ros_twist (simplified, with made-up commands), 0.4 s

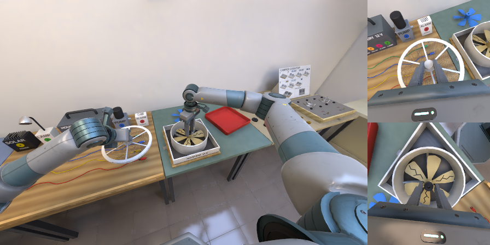R 631 -229 78, 0 0 -100, -56 83 0, 39. L 612 113 156, 60 -14 -78, -23 -97 0, 31. Camera 137 -27 610, 72 -24 -65, -32 -95 0

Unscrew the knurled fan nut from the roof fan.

right_twist: {linear: {x: 0.000, y: 0.000, z: 0.001}, angular: {x: 0.00, y: 0.01, z: -0.97}}
right_gripper: {position: 0.039}
left_twist: {linear: {x: 0.000, y: 0.000, z: 0.000}, angular: {x: 0.00, y: 0.00, z: 0.00}}
left_gripper: {position: 0.021}
